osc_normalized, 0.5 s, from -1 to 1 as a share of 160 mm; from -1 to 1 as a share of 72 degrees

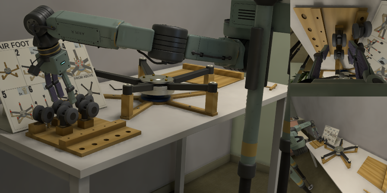R 579 431 133, 1 -34 -94, 100 2 0, 56. Base. Camera -487 1323 513, 62 -74 -26, -76 -65 3

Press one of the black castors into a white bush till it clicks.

[0.011, -0.002, -0.249, 0.003, -0.006, 0.000, 0.06, 0.000, 0.000, 0.000]
